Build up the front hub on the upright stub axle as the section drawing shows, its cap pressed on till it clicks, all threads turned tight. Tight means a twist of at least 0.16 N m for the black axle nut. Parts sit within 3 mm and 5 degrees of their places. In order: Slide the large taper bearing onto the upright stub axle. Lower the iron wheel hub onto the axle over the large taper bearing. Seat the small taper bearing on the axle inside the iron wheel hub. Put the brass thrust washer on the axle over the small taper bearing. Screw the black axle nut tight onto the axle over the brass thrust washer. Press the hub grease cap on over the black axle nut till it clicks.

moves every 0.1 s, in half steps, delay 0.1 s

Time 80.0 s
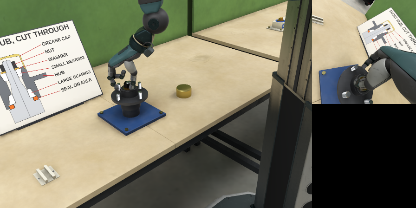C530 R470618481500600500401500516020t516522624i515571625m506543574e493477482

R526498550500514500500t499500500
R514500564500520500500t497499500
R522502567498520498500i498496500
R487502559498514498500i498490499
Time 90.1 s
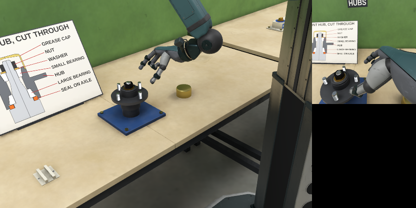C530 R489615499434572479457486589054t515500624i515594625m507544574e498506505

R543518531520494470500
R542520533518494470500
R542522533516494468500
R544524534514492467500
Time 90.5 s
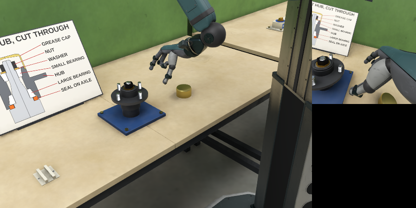C530 R499619507454588490450483585053t515500624i515594625m507544574e504502515

R544526534514492467500
R546526536512490467500
R546528538510490467500
R546528536508488467500
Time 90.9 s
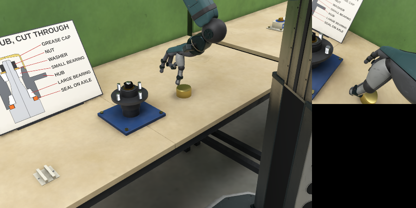C530 R509625514476597496441488580053t515500624i515594625m507544574e510500523

R542526533508488471500
R537522529505490474500
R529518524502492480500
R520512517502494486500
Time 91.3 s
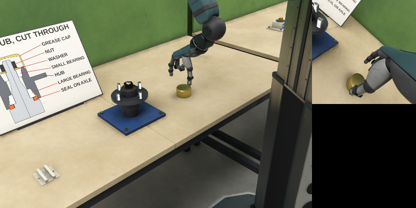C530 R518631520495600500434497575053t515500624i515594625m507544574e516499530

R511506509
R503502504500500498500
hold
hold
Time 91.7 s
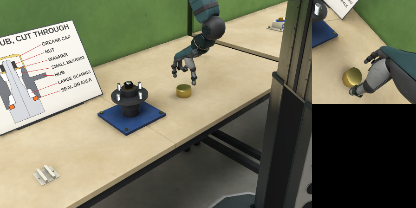C530 R520632522500600500432500573053t515500624i515594625m507544574e517499531

hold
R500516500t500505500i500495500
R498532502t500506500i500494500
R498542502t500506500i500494500
R498542502t500506500i500494500
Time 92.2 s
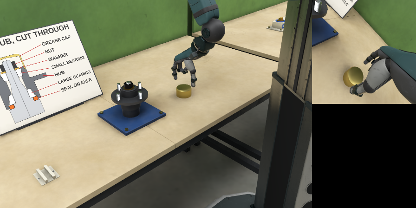C530 R520636523500600500432500574046t515505624i515589625m507544574e517504531

R500534500t500505500i500494500
R500522500t500505500i500494500
Rt500505500i500494500
Rt500504500i500495500
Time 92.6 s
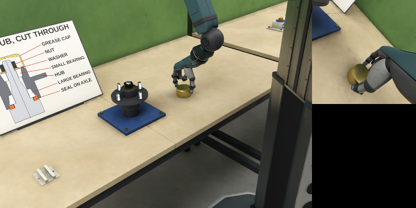C530 R520642523500600500432500574038t515510624i515582625m507544574e518509530

Rt500499500i500499500
Rt501517498i502482498m500500498
Rt503535492i504466491m500500497
Rt504548485i505455483m500500497
Ri505456483m500500497
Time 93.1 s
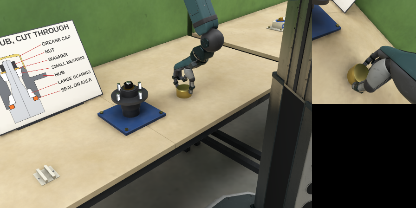C530 R520642523500600500432500574034t515512624i516579625m507544572e518509530

Rt505548483i505454481m500500497
Rm500500497
Rm500500497
hold
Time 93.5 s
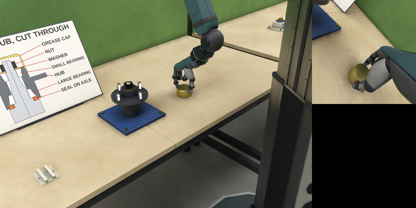C530 R520642523500600500432500574032t515514624i513579625m507544568e518509530

Rm500500497
R500490500
R498478498t503547483i508453482m500500497
R493460493500496500500
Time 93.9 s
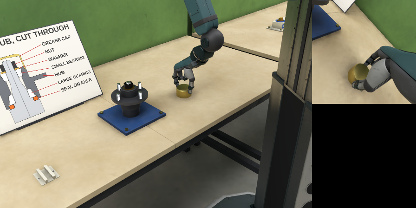C530 R520642523500600500432500574032t516514624i513579625m507544565e518508530

R481444488500492500500
R463434473500484500500
R446432461500476500500
R435432452500472500500
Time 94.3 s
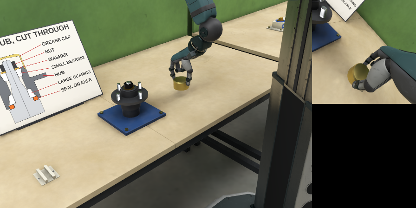C530 R516631520500600500428500569032t515514624i516579625m507544563e513498527

R430434449500472500500
R430438447500472500500
R428440447500472500500
R428442447500474500500
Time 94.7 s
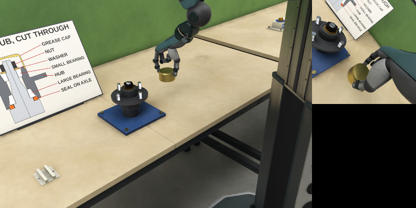C530 R501616509500600500414500551032t515514624i516579625m507544563e502478510

R426444445498474500500
R422452442498476500500
R421460440500476502500
R424476442500478502500
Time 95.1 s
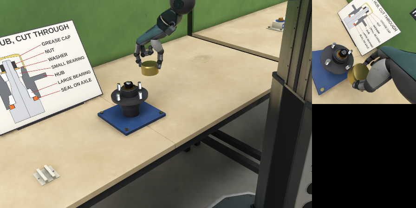C530 R488606499500600500407500537032t515514624i516579625m507544563e500467498

R432494447500480500500
R449510460500486500500
R465518474500492500500
R484514486
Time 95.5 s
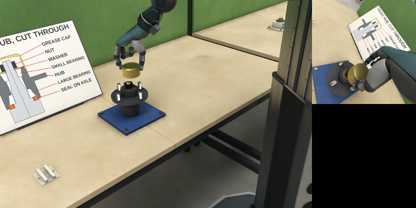C530 R473605489500600500403500523032t515514624i516579625m507544563e497465486

R495506493500498500500
hold
hold
R500506500
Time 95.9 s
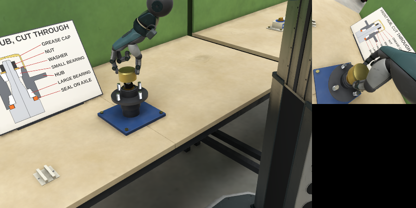C530 R472606488500600500402500522032t515514624i516579625m507544563e497466486

R500514502
R500526500
R500534500
R500532500
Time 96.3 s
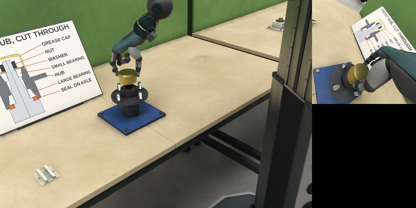C530 R472609488500600500402500522032t515514624i516579625m507544563e496468486

R500526500
R500518500
R500514500
R500514500
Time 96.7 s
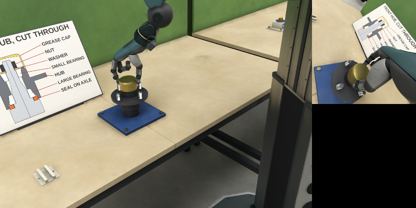C530 R472615488500600500402500522032t515514624i516579625m507544563e494474486

R500516500t507547483m500501499
R500522500
R500526500t506547483
R498526498
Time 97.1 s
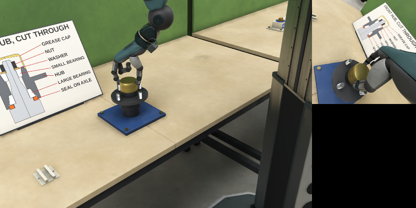C530 R472616488500600500402499522033t514514624i516579625m507545563e494476487

hold
R500512500
R500504500
R500504500
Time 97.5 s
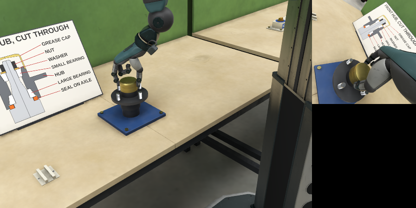C530 R472617488500600500402500522032t513515624i516579625m507545562e494477487

hold
hold
R500500500
hold
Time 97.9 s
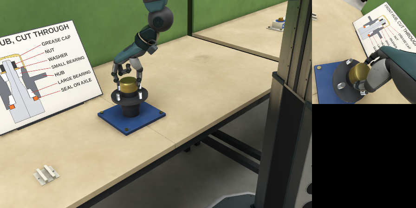C530 R472617488500600500402500522032t513515624i516579625m507545562e494477487

hold
hold
R500500500
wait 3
R500502500t504534491i503466490
R500504500t501510499i501489499
Rt500499500i500501500
R500502500t500497500i500504500
R500490500t500495499i500505500m500500501
R500472500t502483499i500518500m500499505
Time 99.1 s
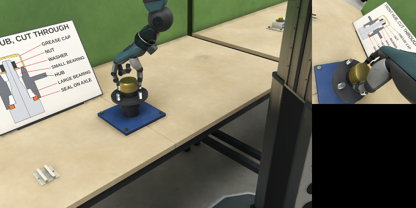C530 R472617488500600500402500522038t513511624i516582625m507545562e494476487

R500446500t503482499i500517500m500499506
R500426500t502489500i500509500m500500506
R500414500t501498501m500500506
R500414500t500502501m500499505
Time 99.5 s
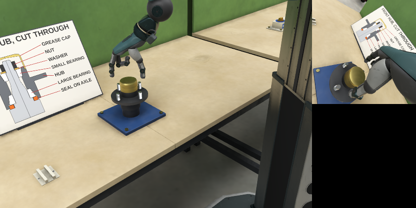C530 R472605488500600500402500522062t515494624i516598625m507544569e498462486

R500428500
R500446500m500500502
R500472500t500501500
R500490500
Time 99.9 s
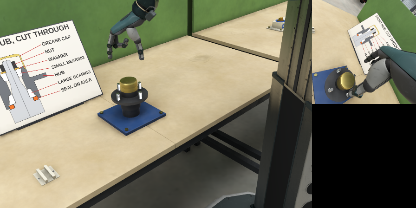C530 R472593488500600500402500522059t515496624i516597626m507543573e503452484

hold
hold
hold
hold
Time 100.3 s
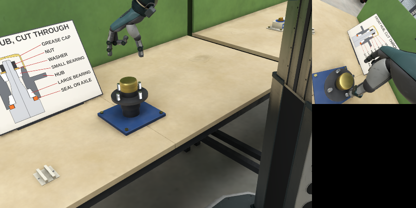C530 R472591488500600500402500522058t515497624i516597626m507544574e504451484

hold
hold
hold
hold
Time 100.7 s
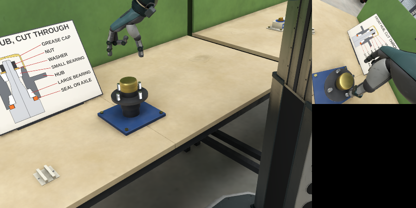C530 R472591488500600500402500522058t515497624i516597626m507544574e504451484

done
